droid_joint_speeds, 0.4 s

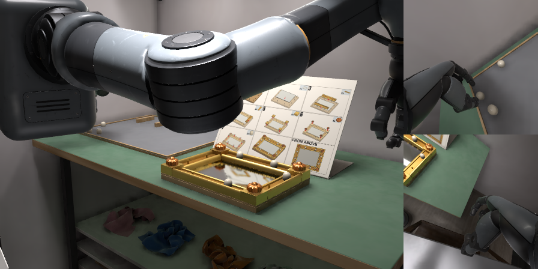R joints 4 82 13 100 84 -96 5, 454 -524 228, -43 -3 -90, 90 8 -43, 28, tips 17 16 108, 27 77 109, 6 44 74, -13 40 66. L joints -23 68 9 103 33 -95 111, 349 665 58, 0 2 -100, 30 -95 -1, 15, tips 16 -24 123, 25 -69 125, 6 -44 75, -13 -40 67. Torso joints 632. Base. Camera -112 -860 393, 53 81 -25, 84 -55 1

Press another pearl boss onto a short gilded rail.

[0.00, 0.00, 0.00, 0.00, 0.00, 0.00, 0.00, 0.70, 0.000, 0.000, 0.000, 0.000, 0.000, 0.000, 0.000, 0.000, 0.000, 0.000, 0.000, 0.000, 0.04, -0.04, -0.14, -0.08, -0.07, 0.10, 0.05, 0.84, 0.000, 0.000, 0.000, 0.000, 0.000, 0.000, 0.000, 0.000, 0.000, 0.000, 0.000, 0.000, 0.002, 0.000, 0.000, 0.000]
